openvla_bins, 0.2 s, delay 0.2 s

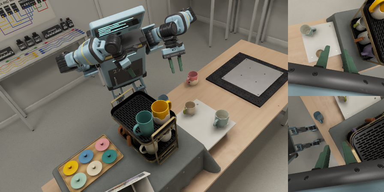R -66 -122 1153, 39 58 71, 40 59 -70, 31. L 174 -137 1126, 25 94 23, -96 26 -5, 32. Base. Camera 1237, -16 -70 -69

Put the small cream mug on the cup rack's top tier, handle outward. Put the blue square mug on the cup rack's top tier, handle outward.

128 128 128 128 128 128 73 128 128 128 128 128 128 75 118 142 124
